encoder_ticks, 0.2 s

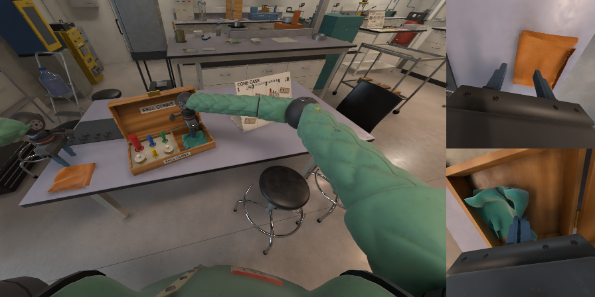R joints 81 9 -92 81 81 -85 -44, 791 179 58, 0 0 -100, 89 45 0, 3. L joints 104 91 -117 101 87 -77 -67, 595 735 75, 0 0 -100, -98 -21 0, 55. Torso joints 613. Base. Head 0 46. Camera 142 7 623, 69 0 -72, 0 -100 1
2966,2151,998,2974,2972,1085,1552,3,3229,3079,720,3197,3040,1175,1282,55,613,0,0,2048,2047,2568

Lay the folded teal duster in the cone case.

2957,2129,996,2924,2964,1096,1525,1,3229,3079,720,3197,3040,1175,1282,55,613,0,0,2048,2047,2568
